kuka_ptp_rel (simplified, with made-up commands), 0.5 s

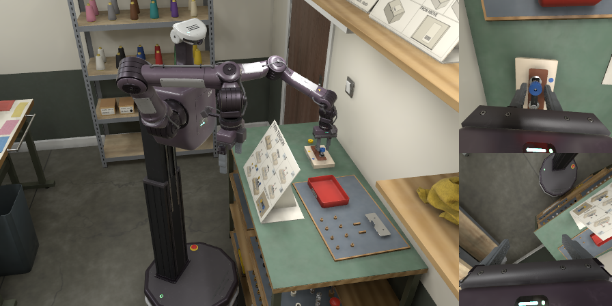R joints -1 146 17 104 -84 57 117, 396 -347 497, 0 0 -100, 0 100 0, 110. L joints 93 49 -125 57 -62 19 -139, 547 475 90, 0 0 -100, -88 -48 0, 36. Torso joints 844. Base. Camera 830 -1355 1238, -33 77 -55, 92 39 -1

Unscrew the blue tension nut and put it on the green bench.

L: PTP_REL {A1 -0.55, A2 -0.35, A3 -0.02, A4 -0.60, A5 0.34, A6 0.26, A7 -0.05}
L: GRIP(13.9)
